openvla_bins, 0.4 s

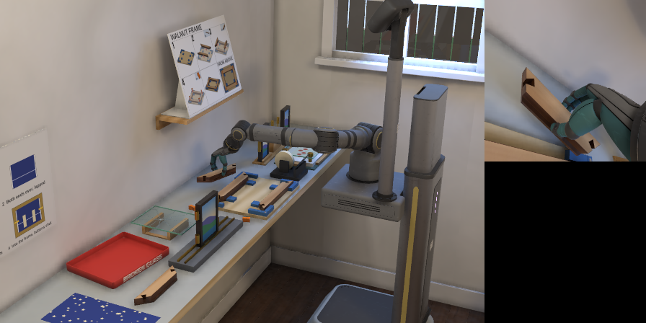R -88 39 2722, 0 93 36, -72 -25 64, 29, tips 13 18 104, 18 60 105, 4 60 105. Base. Camera 1102, 0 -93 -37

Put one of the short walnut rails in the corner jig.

182 123 136 130 225 165 44 127 123 130 128 131 129 128 129 129 128 128 128
